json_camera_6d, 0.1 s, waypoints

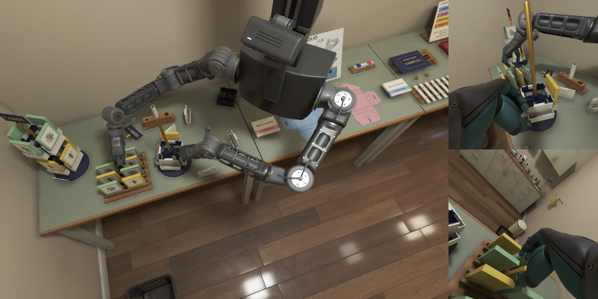R -487 41 1272, -21 53 82, 20 85 -49, 36, tips 15 22 125, 23 72 125, 6 72 125, -10 40 66. L -156 10 1242, 2 10 100, 99 -14 0, 19, tips 15 -30 124, 24 -64 125, 7 -64 125, -10 -40 66. Base. Camera 1311, -1 -47 -88
{"right": {"position": [-0.487, 0.041, 1.272], "rotation": [0.956, -0.062, 0.287, 0.202, 0.848, -0.490], "gripper": 0.036, "thumb": [0.015, 0.022, 0.125], "index": [0.023, 0.072, 0.125], "middle": [0.006, 0.072, 0.125], "ring": [-0.010, 0.040, 0.066]}, "left": {"position": [-0.156, 0.010, 1.242], "rotation": [-0.135, -0.986, 0.097, 0.991, -0.136, -0.002], "gripper": 0.019, "thumb": [0.015, -0.030, 0.124], "index": [0.024, -0.064, 0.125], "middle": [0.007, -0.064, 0.125], "ring": [-0.010, -0.040, 0.066]}, "base": [0.000, 0.000, 0.000]}

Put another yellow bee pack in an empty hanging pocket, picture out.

{"right": {"position": [-0.542, 0.097, 1.271], "rotation": [0.823, -0.001, 0.568, 0.314, 0.834, -0.454], "gripper": 0.035, "thumb": [0.015, 0.021, 0.125], "index": [0.024, 0.072, 0.125], "middle": [0.006, 0.073, 0.125], "ring": [-0.010, 0.040, 0.065]}, "left": {"position": [-0.155, 0.009, 1.242], "rotation": [-0.134, -0.987, 0.090, 0.991, -0.135, -0.002], "gripper": 0.019, "thumb": [0.015, -0.030, 0.124], "index": [0.024, -0.065, 0.125], "middle": [0.007, -0.064, 0.125], "ring": [-0.010, -0.041, 0.065]}, "base": [0.000, 0.000, 0.000]}
